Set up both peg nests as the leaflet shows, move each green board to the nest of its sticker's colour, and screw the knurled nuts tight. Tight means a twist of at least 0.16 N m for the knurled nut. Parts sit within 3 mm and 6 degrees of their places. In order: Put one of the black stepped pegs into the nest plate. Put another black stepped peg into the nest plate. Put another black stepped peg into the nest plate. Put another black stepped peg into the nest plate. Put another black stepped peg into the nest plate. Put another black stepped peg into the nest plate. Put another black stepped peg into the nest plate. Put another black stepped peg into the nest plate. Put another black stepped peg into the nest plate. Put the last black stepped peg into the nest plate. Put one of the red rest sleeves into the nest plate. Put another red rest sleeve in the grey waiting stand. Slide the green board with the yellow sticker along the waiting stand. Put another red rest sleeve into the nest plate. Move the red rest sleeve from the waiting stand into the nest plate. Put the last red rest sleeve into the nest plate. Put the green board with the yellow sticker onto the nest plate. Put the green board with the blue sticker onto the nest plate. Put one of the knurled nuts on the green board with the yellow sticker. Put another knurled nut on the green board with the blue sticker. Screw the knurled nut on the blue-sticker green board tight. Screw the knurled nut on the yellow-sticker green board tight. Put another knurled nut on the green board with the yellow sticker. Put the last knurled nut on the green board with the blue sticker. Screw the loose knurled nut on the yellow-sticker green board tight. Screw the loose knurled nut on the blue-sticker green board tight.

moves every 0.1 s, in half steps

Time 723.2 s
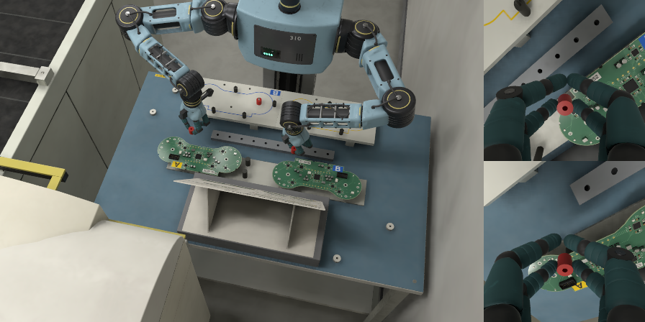C559 R449854500496600497573501432006t519487629i519510628m481516631r481485631e401789559 L537855479517598513560501420003t519512628i519493626m481485631r481517631e602784465

Rt499498501i500503502m500491497r500509497 Lt500503502i500495502m500508497r500491497 B450499501
R503496508t499511495i500486493m500478490r500522490 Lt500490496i500513494m500522490r500478490 B442499501
Rt500520490i500473484m500467481r500532481 Lt500480490i500527484m500533481r500467481 B437500501
Rt500517491i500475485m500467480r500533480 Lm500533480r500467481 B436500500
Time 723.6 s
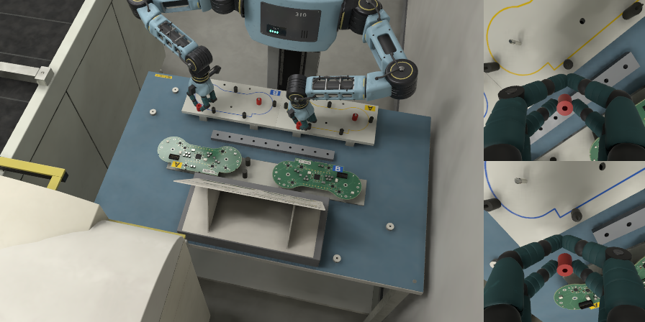C559 R454853525496600496574500432000t519493626i519504625m481515630r481486630e407789581 L543854504516598513561500420000t519508627i519497625m481486630r481516630e608784488

Rt500509496i500486492m500471484r500529484 Lt500491495i500514491m500529483r500471484 B439499500
Rt500502499i500495498m500479491r500520491 Lt500497498i500505497m500520490r500479490 B445499500
Rt500496502i500504502m500489496r500511496 Lt500504502i500496502m500511496r500489496 B453499501
Rt500491503i500512504m500497499r500503499 Lt500509503i500487504m500502499r500498499 B465500500
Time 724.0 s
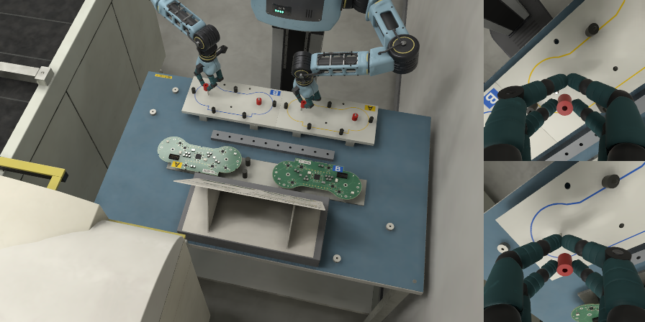C559 R459853545496600496574500432000t518491627i519504626m481516631r481485631e412789604 L547854524516598513561500420000t519509627i519496625m481486630r481516630e613784511

Rt500492503 Lt500508503i500488504 B479500500
Rt500502499i500498499m500486494r500514494 Lt500499500i500499500m500511496r500489496
Rt500514494i500482491m500474487r500526487 Lt500487495i500517492m500524488r500476489
Rt500520490i500473484m500466481r500534480 Lt500480490i500528484m500533480r500466481
